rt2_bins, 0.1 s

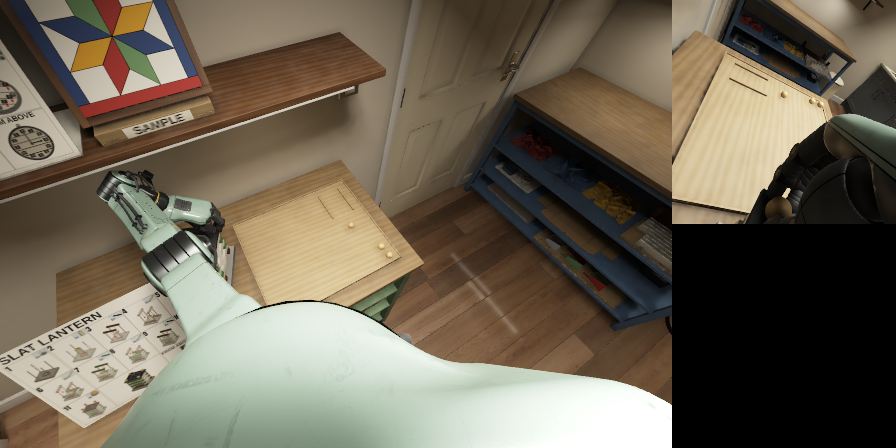R 685 202 189, 1 0 -100, -19 -98 0, 15, tips 20 39 149, 31 74 150, 7 73 149, -13 52 68. Base. Camera 97 -22 936, 52 -18 -83, -33 -95 0

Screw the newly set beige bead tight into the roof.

0 128 128 128 128 128 130 252 128 123 129 129 130 129 128 129 129 128 128 128 128 128 128
